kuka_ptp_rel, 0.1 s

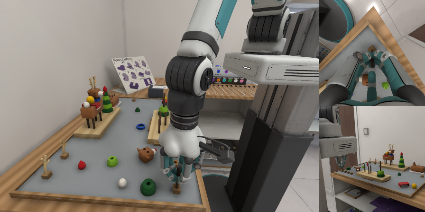R joints -49 49 102 0 29 54, 403 395 944, 0 -1 -100, 100 -8 0, 6, tips 0 -11 148, 11 -4 148, 7 10 148, -6 8 150, -9 -3 149. Torso joints 860. Base. Camera 444 677 1249, 4 -92 -39, -100 -6 3

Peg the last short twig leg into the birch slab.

PTP_REL {A1 0.18, A2 -2.11, A3 0.97, A4 0.02, A5 1.14, A6 -0.20}
GRIP(0.0)
SET_thumb({thumb_x 0.0, thumb_y 2.5, thumb_z -1.7})
SET_index({index_x -3.1, index_y 0.9, index_z -2.2})
SET_middle({middle_x -2.1, middle_y -3.2, middle_z -2.2})
SET_ring({ring_x 2.2, ring_y -2.7, ring_z -2.3})
SET_little({little_x 3.2, little_y 1.1, little_z -2.7})
